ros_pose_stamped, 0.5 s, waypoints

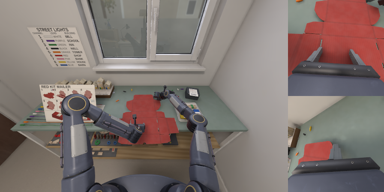R 814 -103 763, 60 50 -63, 16 -84 -51, 0. L 486 52 758, 73 0 -68, 0 -100 0, 90. Base. Head 0 40. Camera 59 0 1412, 76 0 -65, 0 -100 0
right_pose: {position: {x: 0.8138, y: -0.1033, z: 0.7632}, orientation: {x: -0.902, y: 0.013, z: -0.329, w: 0.280}}
right_gripper: {position: 0.0000}
left_pose: {position: {x: 0.4864, y: 0.0518, z: 0.7584}, orientation: {x: -0.917, y: -0.001, z: -0.399, w: 0.000}}
left_gripper: {position: 0.0897}
base: {forward: 0.0000, left: 0.0000, turn_left: 0.000}
head: {pan: -0.001, tilt: 0.700}

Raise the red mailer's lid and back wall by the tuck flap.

right_pose: {position: {x: 0.8087, y: -0.1026, z: 0.7844}, orientation: {x: -0.899, y: 0.017, z: -0.315, w: 0.303}}
right_gripper: {position: 0.0013}
left_pose: {position: {x: 0.4856, y: 0.0523, z: 0.7470}, orientation: {x: -0.918, y: 0.000, z: -0.396, w: 0.003}}
base: {forward: -0.0001, left: 0.0000, turn_left: 0.000}
